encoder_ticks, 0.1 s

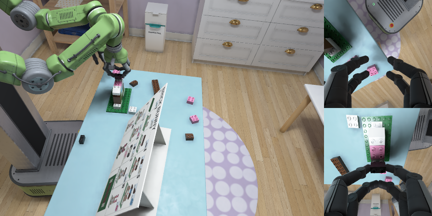R joints -24 -1 35 86 127 153 -27, 437 20 857, 3 20 -98, -99 12 0, 24, tips 19 -20 145, 18 21 145, -18 5 140, -18 -5 141. L joints -10 -47 75 76 131 134 95, 351 145 811, 0 0 -100, -69 72 0, 39, tips 19 27 146, 18 -27 147, -18 -27 147, -18 27 147. Torso joints 671. Base. Camera 529 -751 1498, 10 65 -75, 99 -7 7
1769,2042,2447,3025,3492,3787,1737,24,19,-20,145,18,21,145,-18,5,140,-18,-5,141,1931,1514,2906,2915,3535,3571,3127,39,19,27,146,18,-27,147,-18,-27,147,-18,27,147,671,0,0,2048

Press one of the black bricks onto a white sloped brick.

1770,2042,2445,3025,3494,3785,1739,9,19,14,127,18,-25,117,-18,-24,121,-18,24,121,1931,1514,2906,2915,3535,3571,3127,38,19,28,146,18,-27,147,-18,-27,146,-18,27,146,671,0,0,2048
